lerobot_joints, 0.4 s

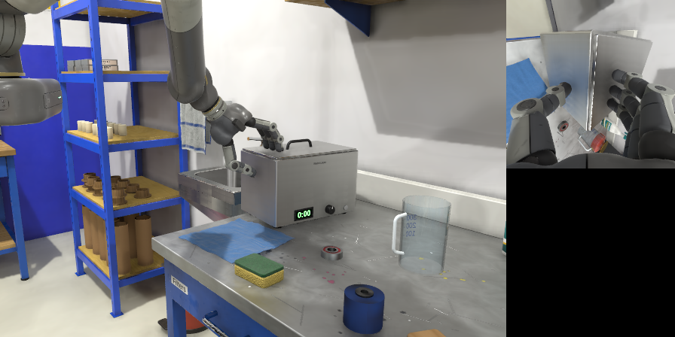R joints 39 65 56 127 43 -53 -57, 641 136 966, 68 19 -71, 68 19 71, 69, tips 0 -47 176, 30 45 178, 0 45 178, -30 45 178. Torso joints 891. Camera 331 -926 1179, 26 94 -22, 96 -26 0
{"j1.pos": 38.8, "j2.pos": 64.7, "j3.pos": 55.7, "j4.pos": 127.2, "j5.pos": 43.4, "j6.pos": -52.8, "j7.pos": -56.6, "grip.pos": 45, "thumb_x.pos": 0.0, "thumb_y.pos": -47.3, "thumb_z.pos": 175.6, "index_x.pos": 30.3, "index_y.pos": 45.1, "index_z.pos": 177.8, "middle_x.pos": 0.0, "middle_y.pos": 45.1, "middle_z.pos": 177.8, "ring_x.pos": -30.3, "ring_y.pos": 45.1, "ring_z.pos": 177.8, "t1.pos": 891.5}

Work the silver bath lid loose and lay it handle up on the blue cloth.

{"j1.pos": 38.3, "j2.pos": 66.1, "j3.pos": 54.8, "j4.pos": 126.5, "j5.pos": 42.1, "j6.pos": -53.4, "j7.pos": -56.0, "grip.pos": 46, "thumb_x.pos": 0.0, "thumb_y.pos": -47.8, "thumb_z.pos": 175.6, "index_x.pos": 30.3, "index_y.pos": 44.7, "index_z.pos": 177.1, "middle_x.pos": 0.0, "middle_y.pos": 44.7, "middle_z.pos": 177.1, "ring_x.pos": -30.3, "ring_y.pos": 44.7, "ring_z.pos": 177.1, "t1.pos": 891.4}
